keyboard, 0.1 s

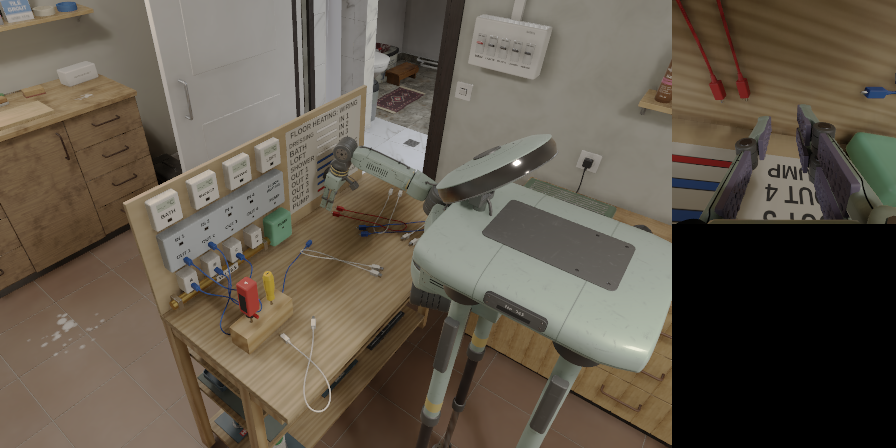R -16 1014 1430, -23 97 11, -45 0 -89, 27. Base. Camera 1919, 1 62 79, 100 -1 0

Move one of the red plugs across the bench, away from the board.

> d12 f12 w15 q1
